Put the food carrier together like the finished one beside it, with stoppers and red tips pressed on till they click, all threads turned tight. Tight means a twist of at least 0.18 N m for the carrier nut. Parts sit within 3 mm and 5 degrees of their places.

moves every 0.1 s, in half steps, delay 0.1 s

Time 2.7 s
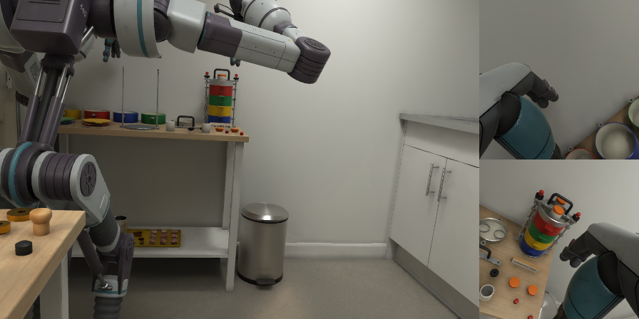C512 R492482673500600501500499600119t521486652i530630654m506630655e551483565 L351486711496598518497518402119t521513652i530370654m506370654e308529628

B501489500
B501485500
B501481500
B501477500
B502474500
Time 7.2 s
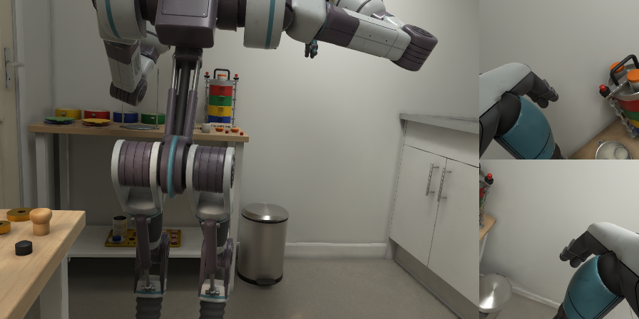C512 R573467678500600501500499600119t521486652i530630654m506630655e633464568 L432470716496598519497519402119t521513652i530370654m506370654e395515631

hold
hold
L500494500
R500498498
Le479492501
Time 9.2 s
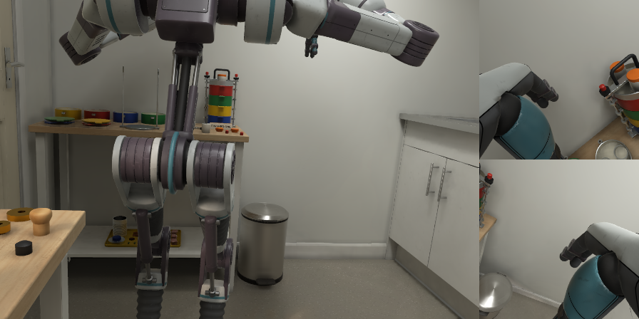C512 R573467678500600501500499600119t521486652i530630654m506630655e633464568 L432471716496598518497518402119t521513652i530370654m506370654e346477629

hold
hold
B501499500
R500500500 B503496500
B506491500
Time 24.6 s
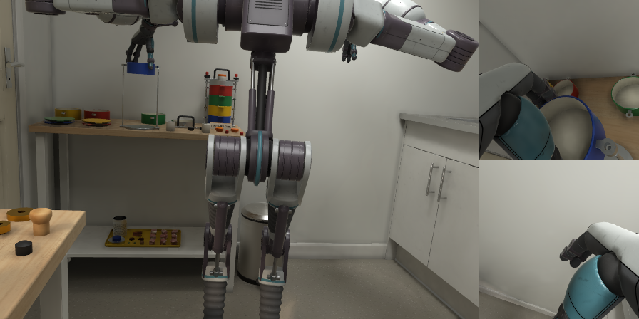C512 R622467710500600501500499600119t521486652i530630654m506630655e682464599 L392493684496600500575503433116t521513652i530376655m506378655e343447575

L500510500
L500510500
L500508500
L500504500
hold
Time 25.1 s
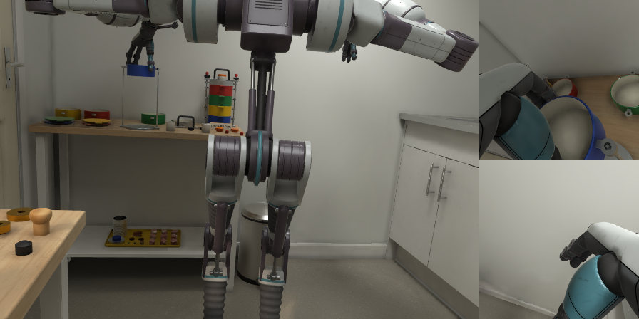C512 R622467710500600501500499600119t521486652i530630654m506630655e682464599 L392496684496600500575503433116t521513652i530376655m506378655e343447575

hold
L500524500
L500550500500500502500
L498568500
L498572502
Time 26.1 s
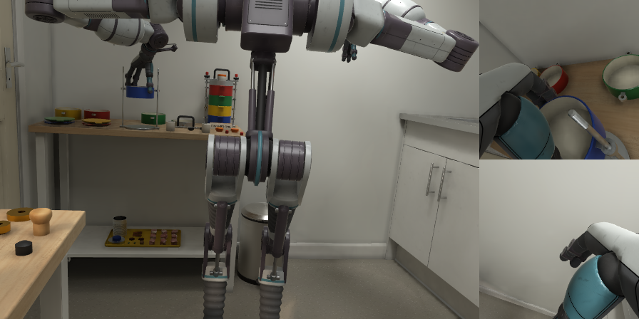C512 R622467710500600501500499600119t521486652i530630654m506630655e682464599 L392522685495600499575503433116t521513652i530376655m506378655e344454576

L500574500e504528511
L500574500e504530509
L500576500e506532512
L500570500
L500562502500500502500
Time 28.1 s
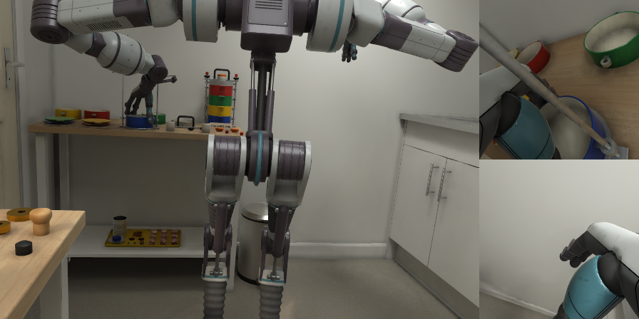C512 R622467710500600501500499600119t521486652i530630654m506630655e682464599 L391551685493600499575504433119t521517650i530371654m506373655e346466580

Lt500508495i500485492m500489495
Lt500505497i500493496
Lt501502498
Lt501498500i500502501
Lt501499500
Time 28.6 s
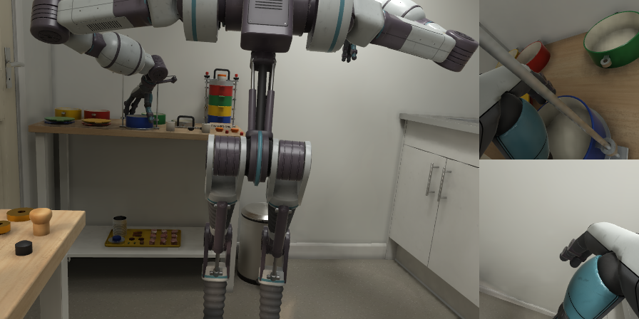C512 R622467710500600501500499600119t521486652i530630654m506630655e682464599 L391551685493600499575504433119t522523647i530361649m506362650e346466580

Lt500499500
Lt499500500
L500496500
L500474500t499500500
L500446500
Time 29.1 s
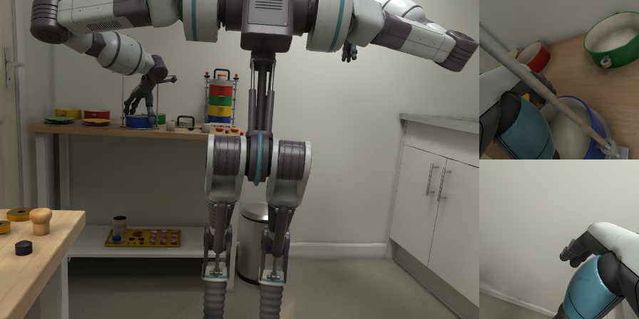C512 R622467710500600501500499600119t521486652i530630654m506630655e682464599 L391549685493600499574504433119t522522647i530362649m506362650e345465580

L498414498
L498396498
L500384500
L500384500
L500384500
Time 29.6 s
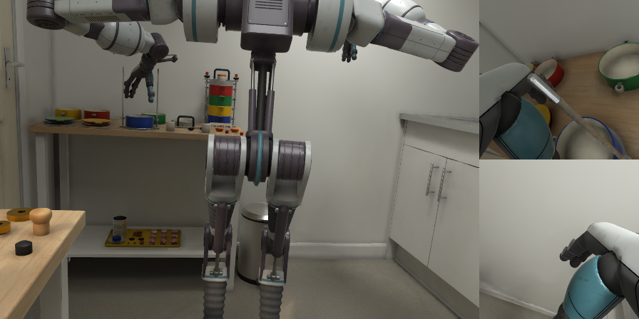C512 R622467710500600501500499600119t521486652i530630654m506630655e682464599 L391522684493600499575504433119t521522647i530362649m506362650e344454577

L498386500
L492386498
L480394499
L447430498500498500500
L416474498502498498500e503420443
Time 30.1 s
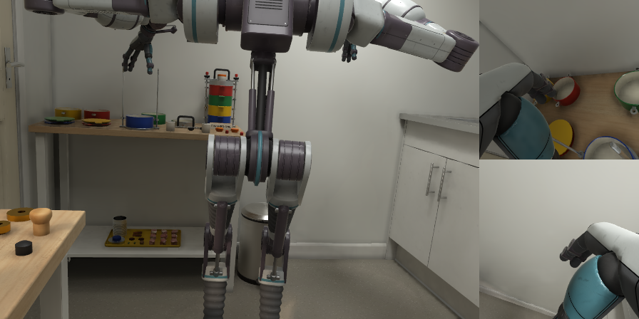C512 R622467710500600501500499600119t521486652i530630654m506630655e682464599 L389497684493600499575504433119t521522647i530362649m506362650e343447574

L398520496
L396546497502498498500
L398562496502498500500
L400564498504498501500
L398564497504498501500
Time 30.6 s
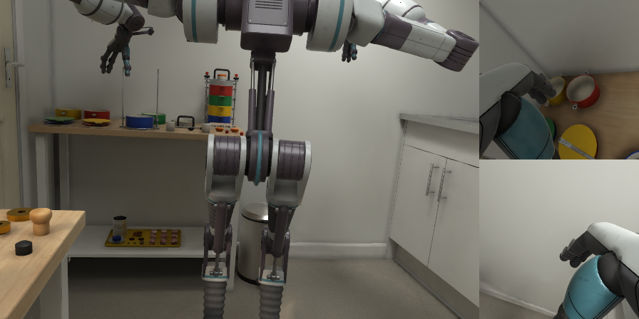C512 R622467709500600501500499600119t521486652i530630654m506630655e682464599 L363504684494600500576504435119t521522647i530362649m506362650e344429561

L398564496
L398564496504498501500
L398564496
L400564496504498501500
L400566496
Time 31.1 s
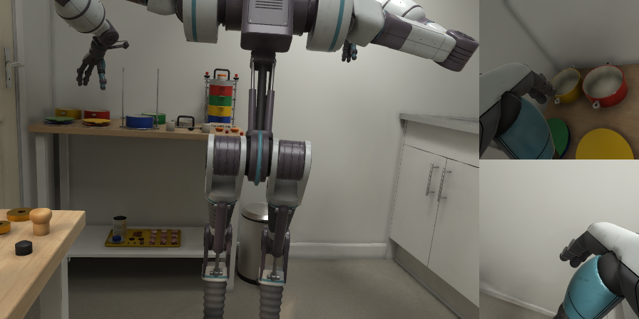C512 R622467710500600501500499600119t521486652i530630654m506630655e682464599 L337520683494600502577505436119t521522647i530362649m506362650e345424558

L400566496504498501500
L400566496
L401564494502498500500
L407562495502498500500
L429558496
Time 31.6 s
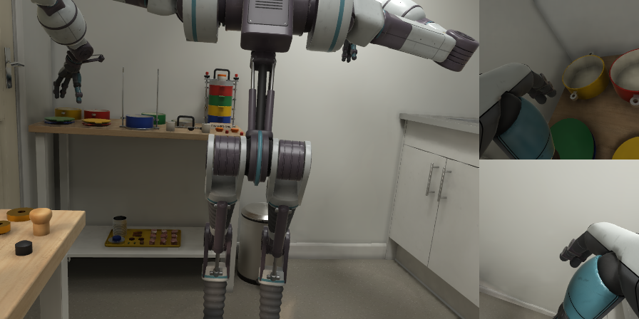C512 R622467710500600501500499600119t521486652i530630654m506630655e682464599 L310537682495600503578506437119t521522647i530362649m506362650e344430562

L457550499
L482530500502500502500
hold
L500502498
hold
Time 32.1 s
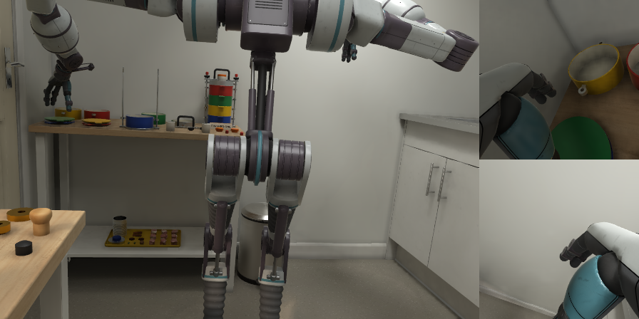C512 R622467710500600501500499600119t521486652i530630654m506630655e682464599 L304544682494600504578507437119t521522647i530362649m506362650e344434564

hold
hold
hold
L500502500
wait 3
L500516500
L502530502
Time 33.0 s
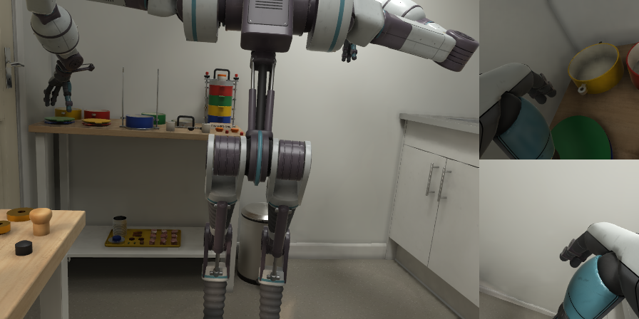C512 R622467710500600501500499600119t521486652i530630654m506630655e682464599 L304544682494600504578507437119t521522647i530362649m506362650e344434564

L503544503
L502544502
L502542500500500498500
L502534500
L500518500
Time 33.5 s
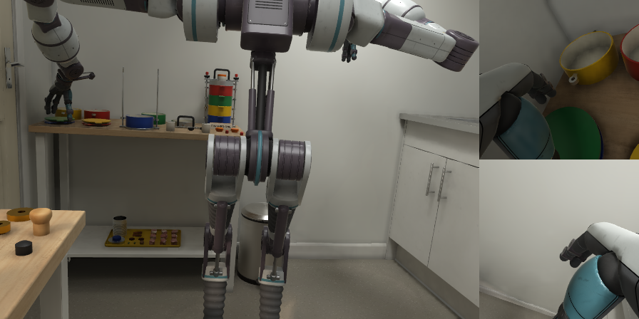C512 R622467710500600501500499600119t521486652i530630654m506630655e682464599 L304554682495600504578507437119t521522647i530362649m506362650e343440567

hold
hold
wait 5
Lm500513503
Lm499514502
Lm499514502
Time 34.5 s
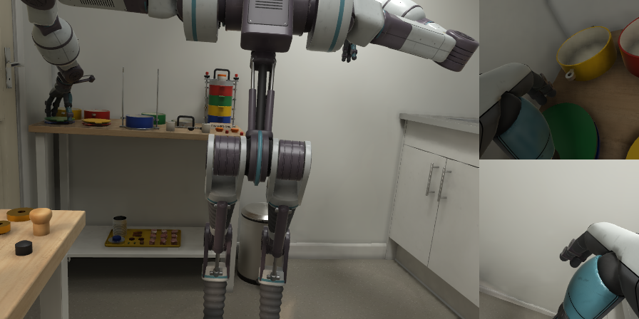C512 R622467710500600501500499600119t521486652i530630654m506630655e682464599 L304556682495600504578507438119t521522647i530362649m506372652e343441567

Lm500513501
Lm500512501
Lm500511501
Lm500511501
Lm500512500
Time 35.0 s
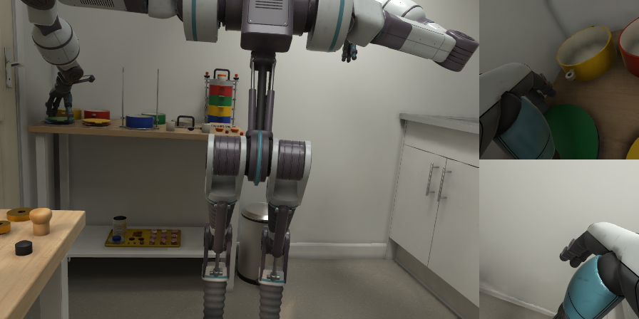C512 R622467710500600501500499600119t521486652i530630654m506630655e682464599 L304556682495600504578507438119t522523647i530362649m505385654e343441567

hold
L502500498t499496502m501508500
hold
L500500500
hold
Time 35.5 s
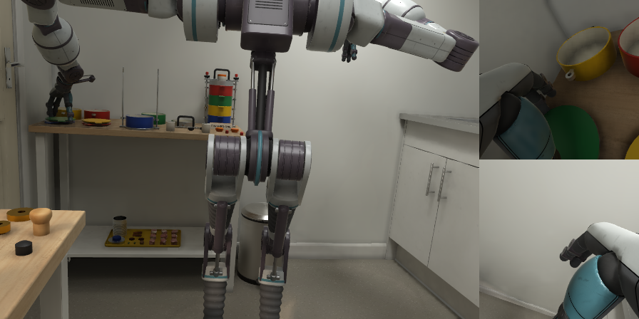C512 R622467710500600501500499600119t521486652i530630654m506630655e682464599 L305556682495600504578507438119t522524647i530362649m505388654e343441567

hold
L500500500
L500498500
L500494500
L500486500
L500478500
L503460503500502500500
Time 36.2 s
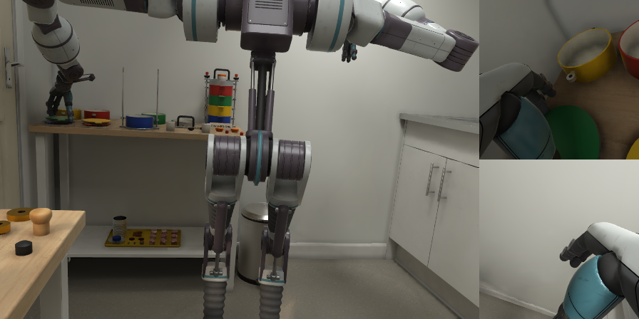C512 R622467710500600501500499600119t521486652i530630654m506630655e682464599 L305554682495600504578507438119t522524647i530362649m506387654e343440567

L510446508500506500500
L533444526500518500500
L558458542498532500500e501496496
L572468553498538500500e500508502
L574474556500540500500e499516506
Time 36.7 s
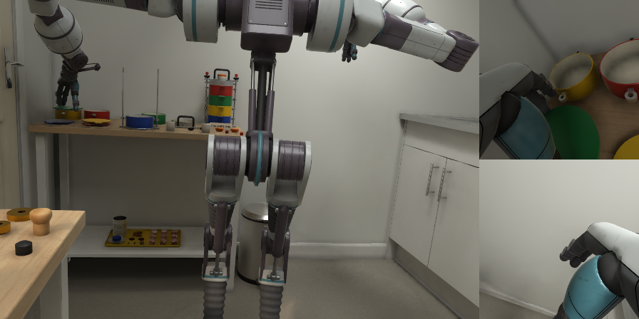C512 R622467709500600501500499600119t521486652i530630654m506630655e682464599 L313543688495600504567506426119t522524647i530362649m506387654e344435565

L572474555500540498500
L574478554498540498500
L574476554500540498500
L574476554500540498500
L574476554500540498500
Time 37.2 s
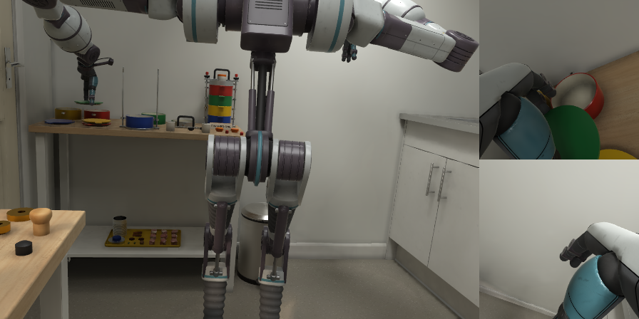C512 R622467710500600501500499600119t521486652i530630654m506630655e682464600 L334536704498600505533505406119t522524647i530362649m506387654e343442569

L574474556500540500500
L574474556502540500500
L574476556500540498500
L572480553500540498500
L572490553502538498500
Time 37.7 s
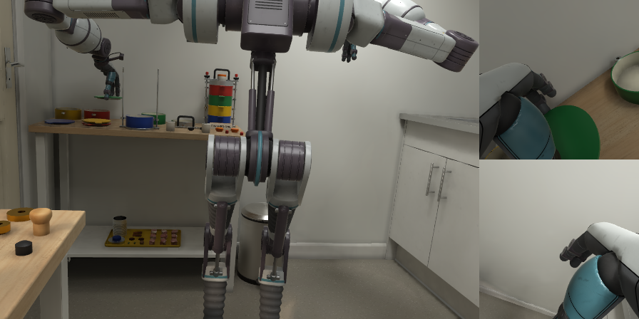C512 R622467710500600501500499600119t521486652i530630654m506630655e682464600 L354530718500600505498505400119t522524647i530362649m506387654e344455578

L565524548502536500500
L554560541500530500500
L533592526500518500500
L513602513e513544523
L502590502502502500500e509530514
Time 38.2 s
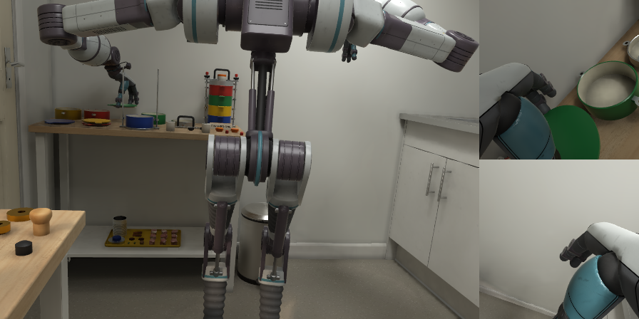C512 R622467710500600501500499600119t521486652i530630654m506630655e682464600 L365543727501600506476506403119t522524647i530362649m506387654e347468587

L500562500
L500534498500500500500
hold
hold
hold
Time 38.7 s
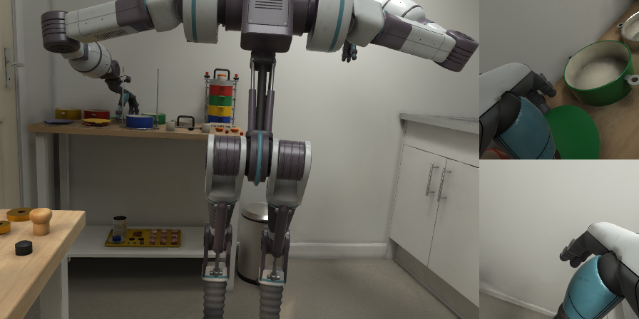C512 R622467710500600501500499600119t521486652i530630654m506630655e682464599 L366554727502600506476506403119t522524647i530362649m506387654e349473590

L500508500502500500500
L500518502504500501500
L502522502
L501518504504500501500
L500510502
hold
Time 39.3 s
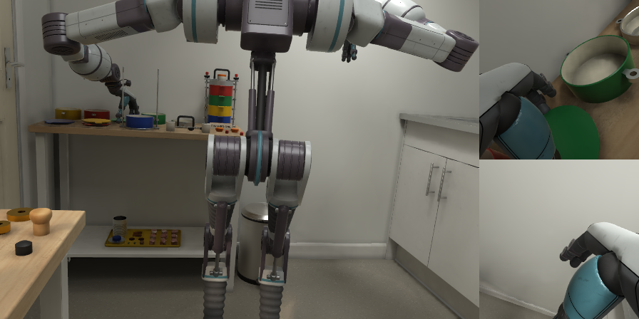C512 R622467710500600501500499600119t521486652i530630654m506630655e682464599 L366558728501600508476508403119t522524647i530362649m506387654e349475590

hold
hold
L500504500t499497501m500506500
Lt500499500m500502500
Lt500501500m500499500
Li500499500
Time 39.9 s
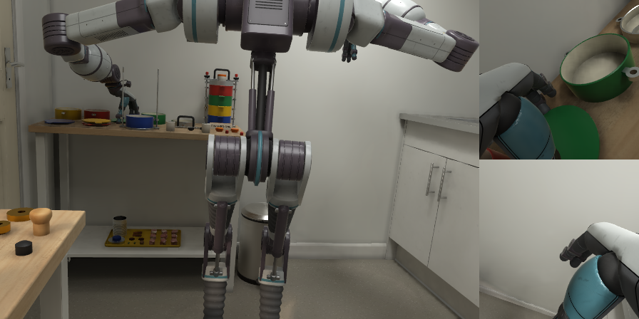C512 R622467710500600501500499600119t521486652i530630654m506630655e682464599 L366558728501600508476508403119t523525646i530362649m505387655e349475590

Lt500501499i500498499m500499500
Lt500501499m500499500
Lt500503497i500496497m500497500
Lt500506495i500494495m500492500
Lt499506495m500488500
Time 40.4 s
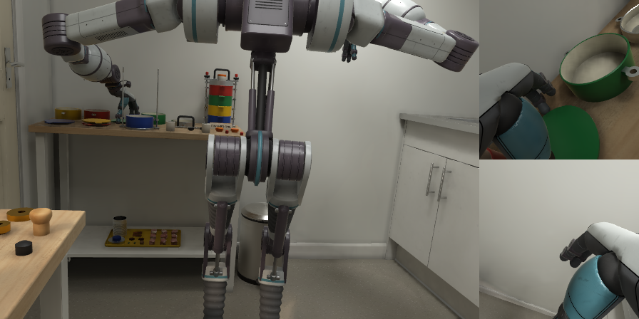C512 R622467710500600501500499600119t521486652i530630654m506630655e682464599 L366559728501600508476508403119t522529644i530358646m505383655e349475590

Lt498504496i500498498m500487500
L500494500t499499500i500501501m500488498
L500474500t501496502i500502502m500489496
L500448500t503496503i500503502m500490494
L500420500t502496503i500503502
